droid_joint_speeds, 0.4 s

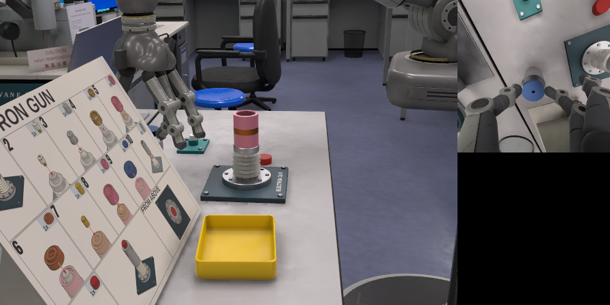R joints -28 60 42 51 -65 95 -136, 575 512 110, 0 0 -100, -98 21 0, 44, tips 0 -35 176, 30 95 176, 0 32 178, -30 95 177. Torso joints 738. Camera 109 1430 427, 30 -89 -34, -95 -31 -2

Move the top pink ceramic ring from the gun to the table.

[0.04, -0.25, 0.07, 0.20, 0.03, 0.10, 0.05, 0.64, 0.000, -0.008, 0.000, 0.000, 0.046, -0.025, 0.000, 0.013, 0.000, 0.000, 0.046, -0.025, -0.001]
